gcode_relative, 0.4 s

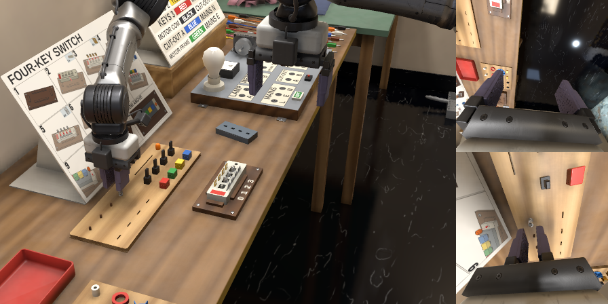R 429 -397 856, 0 0 -100, 0 100 0, 18. L 477 -39 1141, 0 0 -100, 0 100 0, 94. Base. Camera 1263 150 1528, -80 -29 -53, -35 94 0

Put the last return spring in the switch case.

T1 G91 G1 X-0.3 Y0.2 Z-16.4
